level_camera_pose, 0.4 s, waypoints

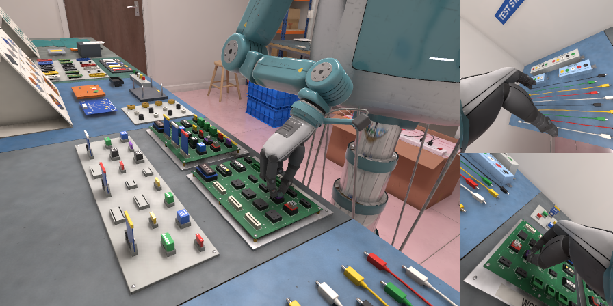R 108 321 468, -1 100 -7, -86 -4 -51, 0, tips 15 36 124, 16 56 126, 7 45 62. L 304 49 205, 0 100 0, 40 0 92, 96, tips 15 12 123, 21 -106 124, 4 -106 125. Base. Camera 356, 3 47 88, 100 -5 0
R527580367499600493414496449000t500500500i500500500m500500500 L576512301500600500540500592096t500500500i500500500m500500500 B500500500

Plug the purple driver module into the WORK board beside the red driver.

R527577367499600493414496449004t500496500i500504500
